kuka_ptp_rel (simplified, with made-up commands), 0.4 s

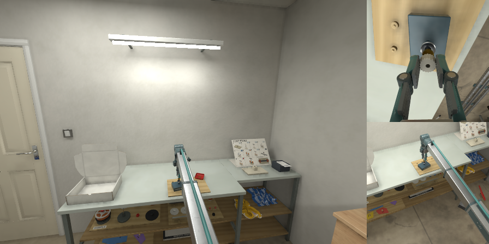R joints 7 98 285 285 0 -98 -105, 1063 -129 124, 0 0 -100, -99 -14 0, 24. Torso joints 519. Base. Camera 44 143 765, 94 -29 -18, -29 -96 0

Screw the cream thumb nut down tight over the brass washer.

PTP_REL {A1 0.00, A2 -0.53, A3 -0.7, A4 -0.7, A5 0.00, A6 0.53, A7 0.00}
GRIP(0.2)
